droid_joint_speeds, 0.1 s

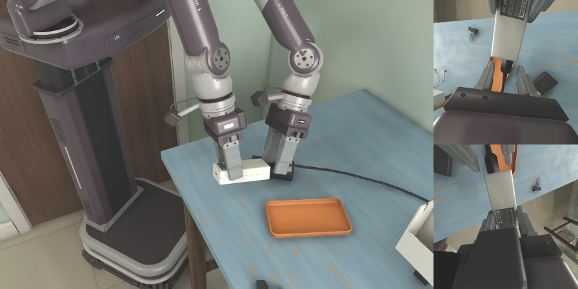R joints -4 27 50 82 -72 11 26, 492 -199 155, 30 -16 -94, 69 -64 33, 47. L joints -22 75 10 46 -141 -45 -142, 562 -122 133, -1 -48 -88, -70 63 -34, 46. Torso joints 840. Camera 706 -662 666, -35 66 -66, 88 47 0

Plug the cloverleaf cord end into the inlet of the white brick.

[0.00, 0.00, 0.00, 0.00, 0.00, 0.00, 0.00, 0.60, 0.08, -0.25, 0.07, 0.18, -0.01, -0.04, -0.07, 0.51, 0.000]
